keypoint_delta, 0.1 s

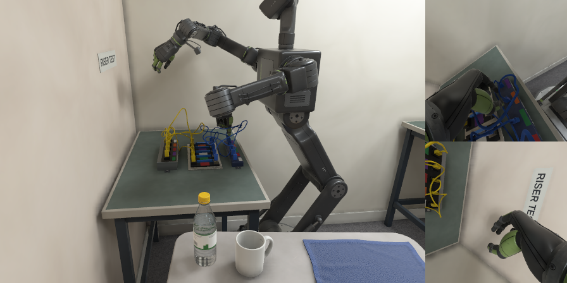R -240 147 1381, -37 69 62, -69 25 -68, 29, tips 15 25 125, 24 68 126, 6 69 126, -10 40 66, -21 39 60. L 77 459 1342, 9 100 2, 10 1 -100, 9, tips 15 -29 125, 15 -64 125, 6 -43 74, -10 -40 67, -22 -39 60. Base. Camera 553, 0 35 94, 100 1 0

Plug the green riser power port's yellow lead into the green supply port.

R500500500503499503497501497t500500500i500500500r500500500l500500500 L500504500501500495500500504t500500500i500499500m500500500r500500500l500500500 B500500500
